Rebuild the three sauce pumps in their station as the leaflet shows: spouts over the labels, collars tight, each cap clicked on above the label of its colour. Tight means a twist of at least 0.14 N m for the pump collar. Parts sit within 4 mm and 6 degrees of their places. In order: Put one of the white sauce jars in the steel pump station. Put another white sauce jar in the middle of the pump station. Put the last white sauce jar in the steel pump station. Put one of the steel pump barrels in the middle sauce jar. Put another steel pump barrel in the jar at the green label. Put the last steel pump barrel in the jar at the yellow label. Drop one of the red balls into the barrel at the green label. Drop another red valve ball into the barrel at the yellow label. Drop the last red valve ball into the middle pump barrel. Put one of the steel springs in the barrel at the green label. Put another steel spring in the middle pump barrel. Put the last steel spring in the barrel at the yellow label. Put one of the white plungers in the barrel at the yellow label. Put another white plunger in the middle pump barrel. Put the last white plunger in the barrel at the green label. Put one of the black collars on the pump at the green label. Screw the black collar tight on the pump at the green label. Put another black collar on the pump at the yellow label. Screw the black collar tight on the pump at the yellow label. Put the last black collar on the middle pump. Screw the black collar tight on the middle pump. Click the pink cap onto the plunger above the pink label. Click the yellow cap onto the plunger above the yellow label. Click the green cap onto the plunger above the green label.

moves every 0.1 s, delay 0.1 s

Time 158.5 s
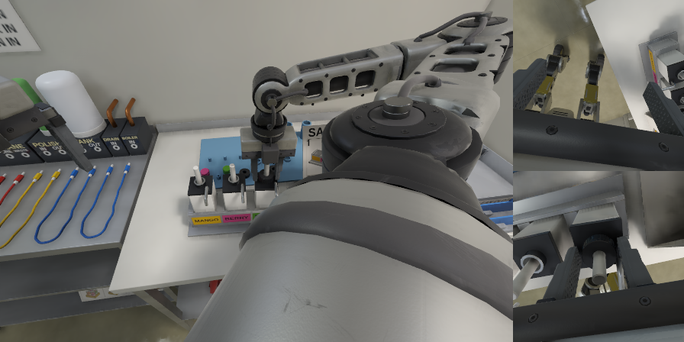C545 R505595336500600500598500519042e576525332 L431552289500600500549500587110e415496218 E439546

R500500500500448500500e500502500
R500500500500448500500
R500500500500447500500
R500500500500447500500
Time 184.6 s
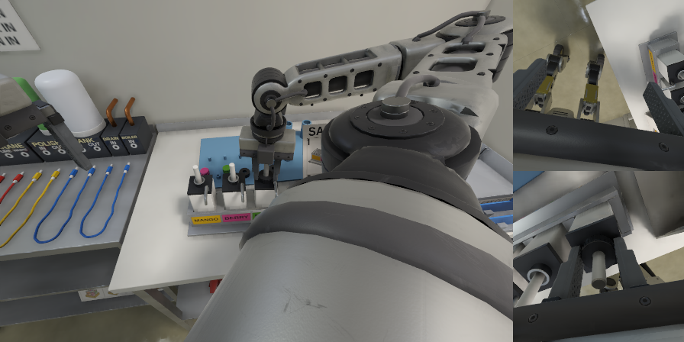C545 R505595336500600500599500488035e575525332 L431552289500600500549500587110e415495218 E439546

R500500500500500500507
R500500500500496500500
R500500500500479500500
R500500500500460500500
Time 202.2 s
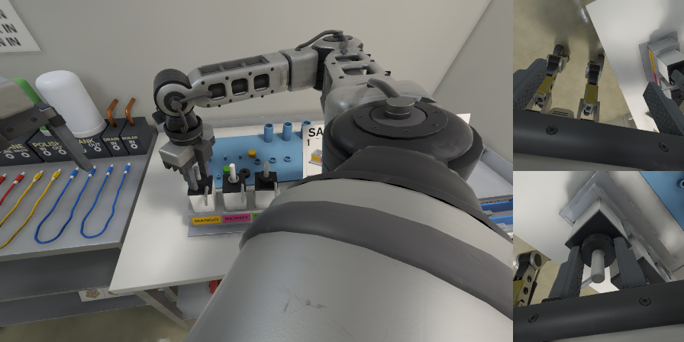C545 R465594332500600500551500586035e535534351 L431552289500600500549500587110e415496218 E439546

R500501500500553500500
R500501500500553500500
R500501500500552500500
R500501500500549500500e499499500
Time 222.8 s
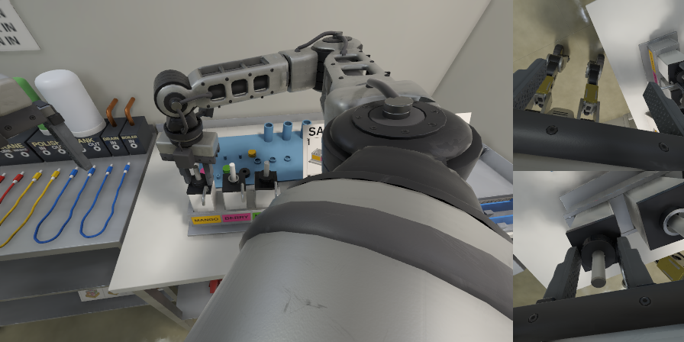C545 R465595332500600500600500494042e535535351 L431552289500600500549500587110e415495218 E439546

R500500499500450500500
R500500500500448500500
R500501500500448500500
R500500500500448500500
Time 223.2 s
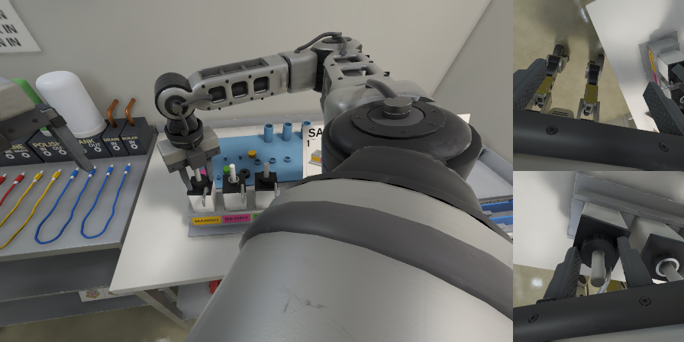C545 R465595332500600500578500562042e535535351 L431553289500600500549500587110e415496218 E439546

R500500500500448500500
R501500500500447500500e499497500
R500500500500447500500
R500499500500451500500
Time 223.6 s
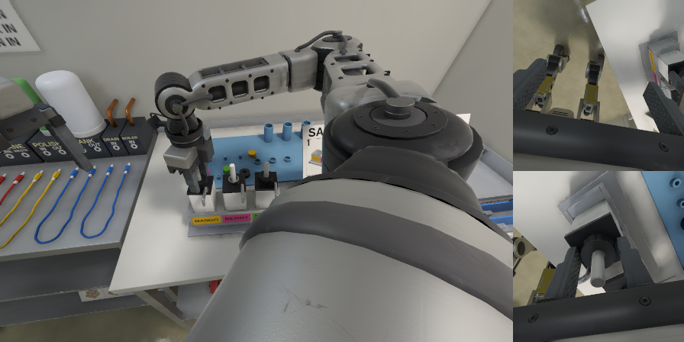C545 R465595332500600500513500599042e535534351 L431552289500600500549500587110e415496218 E439546

R500500500500469500500
hold
R500500500
hold
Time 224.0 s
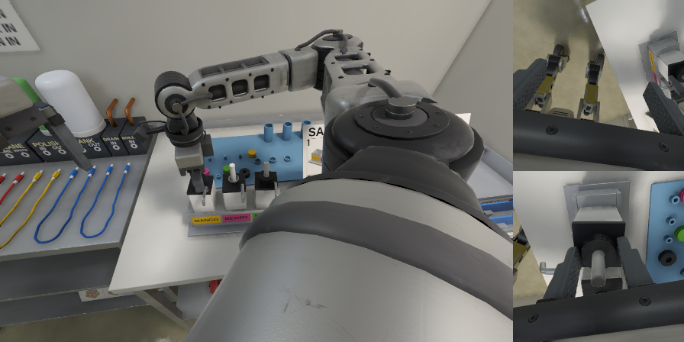C545 R465595332500600500476500597042e535534351 L431552289500600500549500587110e415496218 E439546

R500500500500500500485
hold
hold
hold
R500500500500504500500
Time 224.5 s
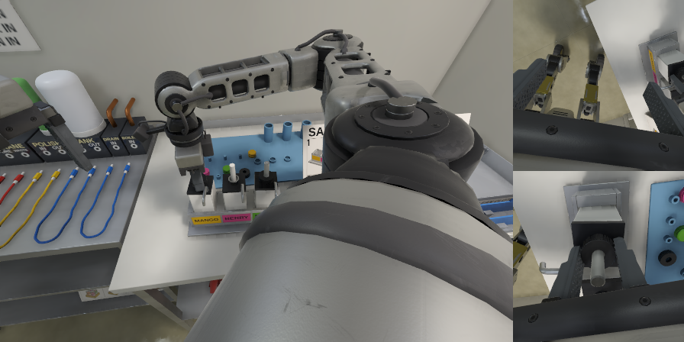C545 R465595332500600500476500597035e535534351 L431552289500600500549500587110e415496218 E439546

R500500500500522500500
R500500500500541500490
R500500500500550500500
R500500500500552500500
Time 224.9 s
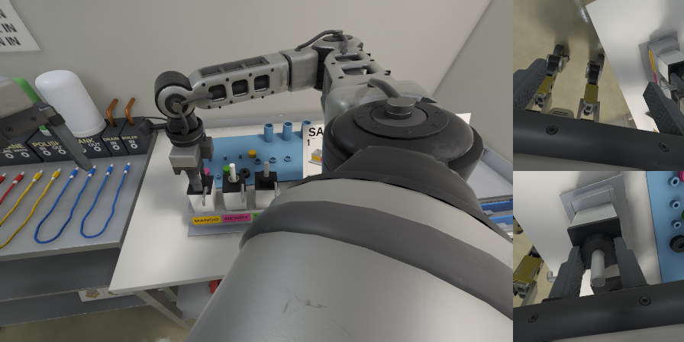C545 R465595332500600500507500600035e535534351 L431552289500600500549500587110e415496218 E439546

R500500500500552500500e499498500
R500500500500552500500
R500500500500552500500
R500500500500552500500
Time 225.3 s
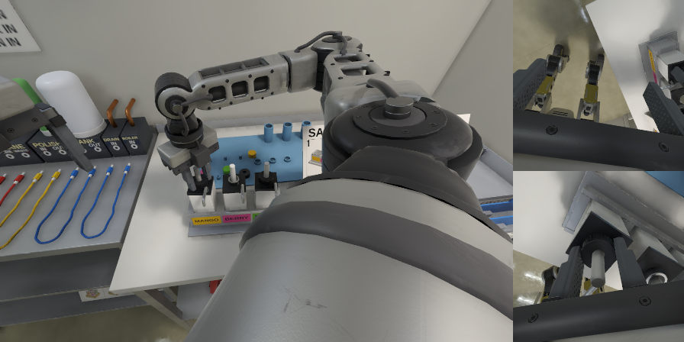C545 R465596332500600500574500568035e535535351 L431553289500600500549500587110e415496218 E439546

R500500500500553500500
R500500500500549501500
R500500500500531500500
R500500500500512500500
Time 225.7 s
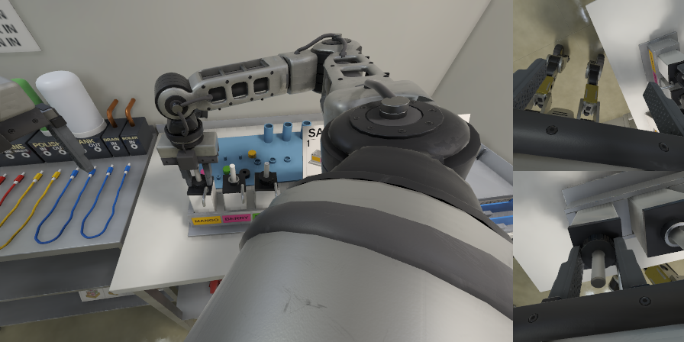C545 R465596332500600500600500499035e535536351 L431553289500600500549500587110e415496218 E439546

hold
hold
R500500500500500500510
R500500500500500500507
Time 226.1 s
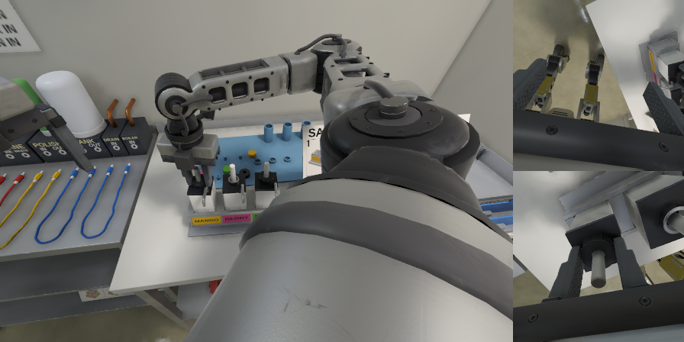C545 R465596332500600500599500488035e535536351 L431553289500600500549500587110e415496218 E439546

hold
hold
R500500500500496500500
R500500500500478500500e501496501
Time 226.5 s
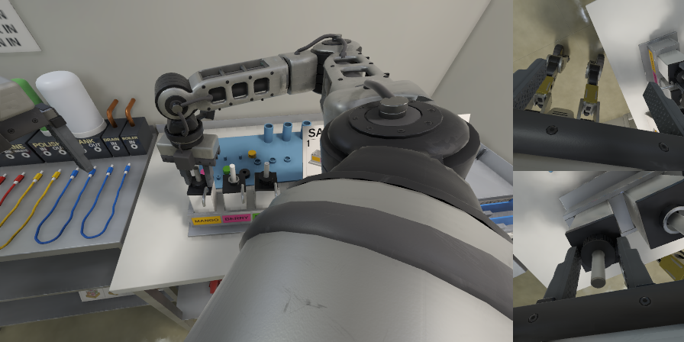C545 R465596332500600500599500489042e535536351 L431553289500600500549500587110e415496218 E439546

R500500500500459500500
R500500500500450500500
R501500500500448500500
R500500500500448500500
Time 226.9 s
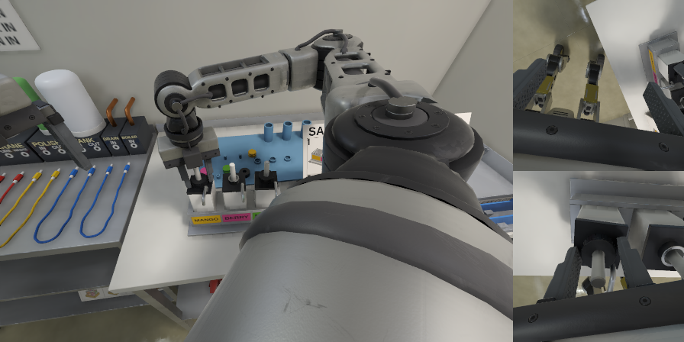C545 R465595332500600500589500546042e535534351 L431552289500600500549500587110e415495218 E439546

R500500500500448500500
R500500500500448500500
R500500500500447500500e499498500
R500500500500447500500
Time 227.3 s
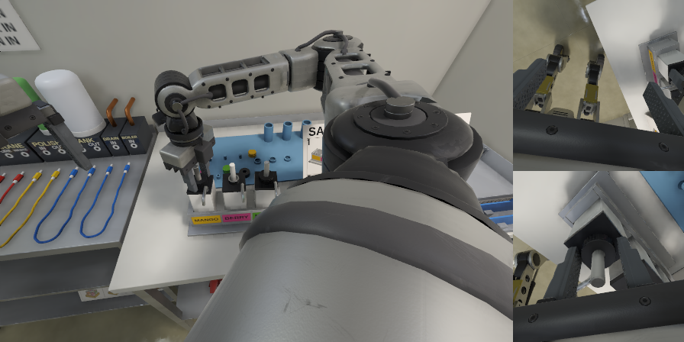C545 R465595332500600500541500591042e535534351 L431552289500600500549500587110e415495218 E439546

R500500500500451500500
R500500500500470500500
R500500500500489500500
hold
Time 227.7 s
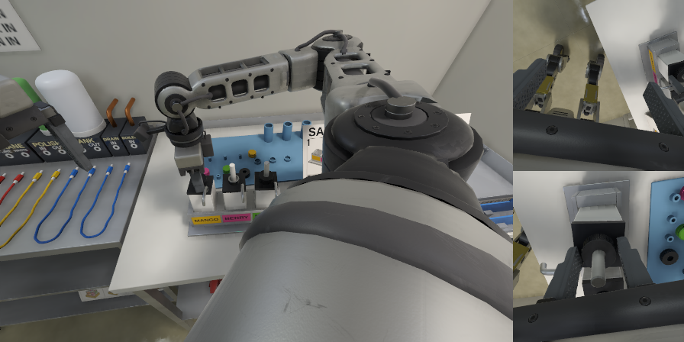C545 R465595332500600500477500597042e535534351 L431552289500600500549500587110e415496218 E439546

hold
R500500500500500500485
hold
hold
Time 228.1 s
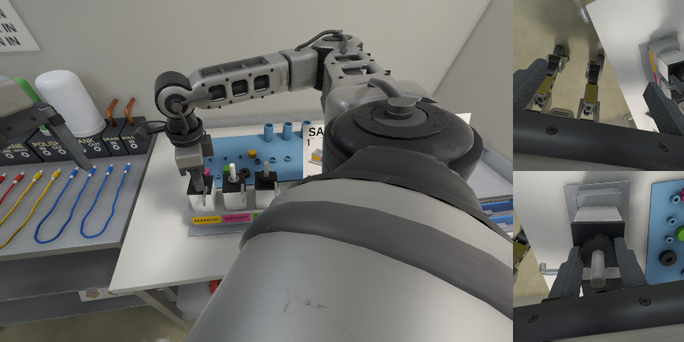C545 R465595332500600500476500597035e535534351 L431552289500600500549500587110e415496218 E439546

hold
R500500500500504500500
R500500500500522500500
R500500500500541500500
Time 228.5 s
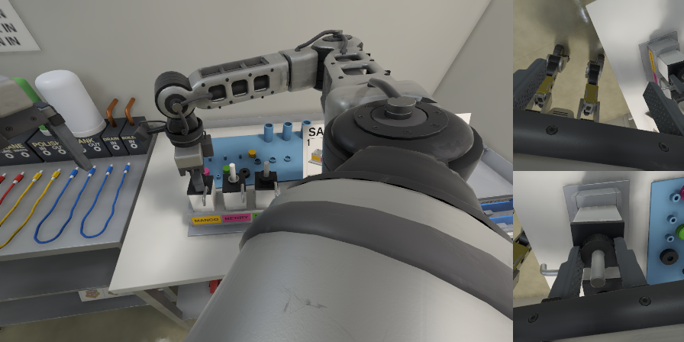C545 R465595332500600500482500598035e535534351 L431552289500600500549500587110e415496218 E439546

R500500500500550500500e499498500
R500500500500552500500
R500500500500552500500
R500500500500552500500
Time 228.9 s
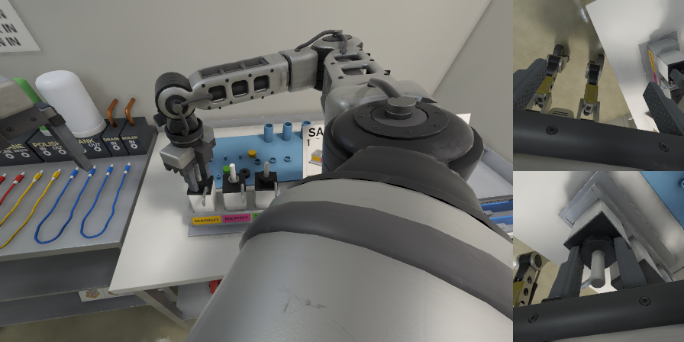C545 R465595332500600500552500586035e535534351 L431552289500600500549500587110e415496218 E439546

R500500500500552500500
R500500500500552500500
R500500500500553500500
R500500500500549500500e499499500
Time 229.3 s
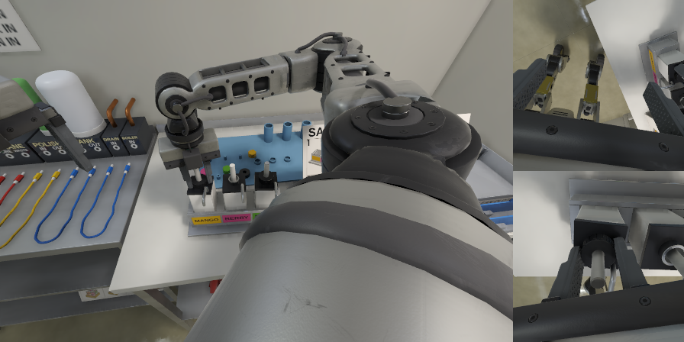C545 R465595332500600500597500526035e535535351 L431552289500600500549500587110e415496218 E439546

R500500500500531500500
hold
R500500500500502500500
hold
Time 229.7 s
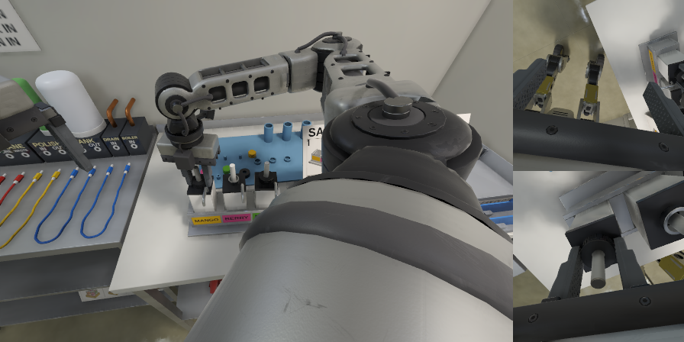C545 R465596332500600500599500489035e535535351 L431552289500600500549500587110e415496218 E439546

hold
R500500500500500500510
R500500500500500500507
R500500500500496500500
R500500500500479500500
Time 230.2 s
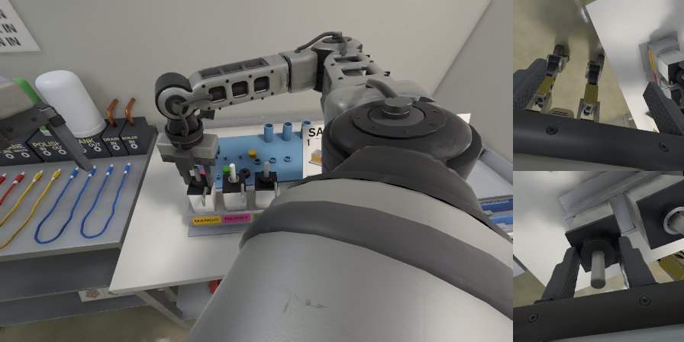C545 R465596332500600500599500489043e535535351 L431552289500600500549500587110e415496218 E439546

R500500500500460500500
R500500500500450500500
R500500500500448500500
R500500500500447500500e499498500
